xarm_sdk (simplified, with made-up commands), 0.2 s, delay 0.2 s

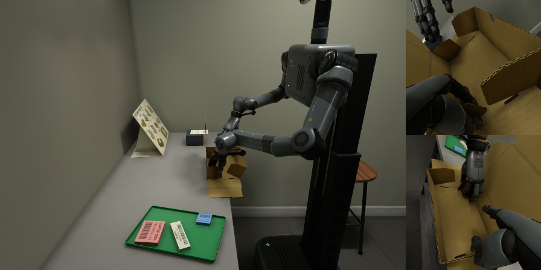R 364 -210 926, -9 -9 -99, 76 64 -12, 66, tips 23 66 109, 34 145 94, 6 153 101, -22 144 96. L 477 24 844, 18 13 -97, -7 99 12, 23, tips 18 -45 121, 25 -60 122, 6 -111 124, -16 -81 121. Base. Camera 594 1113 1462, -4 -94 -35, -100 5 -2
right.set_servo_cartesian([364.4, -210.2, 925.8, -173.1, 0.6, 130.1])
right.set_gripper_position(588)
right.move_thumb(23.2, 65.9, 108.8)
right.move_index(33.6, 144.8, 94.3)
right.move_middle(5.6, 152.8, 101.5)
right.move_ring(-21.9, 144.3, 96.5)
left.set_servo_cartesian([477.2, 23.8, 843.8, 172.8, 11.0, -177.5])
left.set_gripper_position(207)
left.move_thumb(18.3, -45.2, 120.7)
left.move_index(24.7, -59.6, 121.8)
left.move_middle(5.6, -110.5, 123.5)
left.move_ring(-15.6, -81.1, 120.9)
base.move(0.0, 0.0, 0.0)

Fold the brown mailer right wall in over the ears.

right.set_servo_cartesian([316.4, -302.3, 924.5, -174.6, 0.5, 129.3])
right.set_gripper_position(585)
right.move_thumb(23.1, 65.3, 109.1)
right.move_index(33.5, 145.9, 93.5)
right.move_middle(5.6, 152.7, 101.6)
right.move_ring(-21.5, 144.3, 96.6)
left.set_servo_cartesian([476.3, 24.5, 835.0, 171.4, 10.3, -178.1])
left.set_gripper_position(70)
left.move_thumb(19.8, -58.9, 114.6)
left.move_index(23.7, -48.5, 117.5)
left.move_middle(5.6, -113.3, 123.6)
left.move_ring(-15.4, -81.6, 120.9)
